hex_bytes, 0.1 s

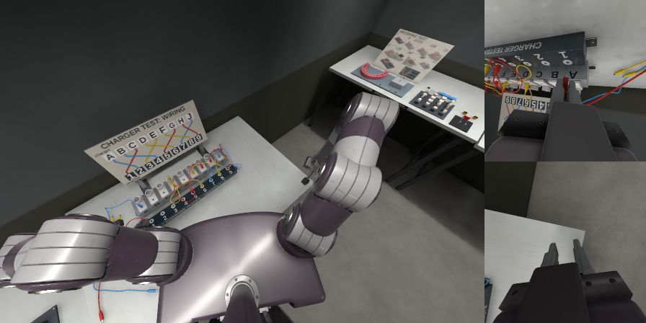R 351 725 416, 22 89 41, 88 0 -48, 32. L -454 800 163, -16 71 68, -97 0 -24, 11. Base. Camera 907, 0 85 53, 100 0 0

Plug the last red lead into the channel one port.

8017FC802800800800A8783E803863800800800FFF800800800
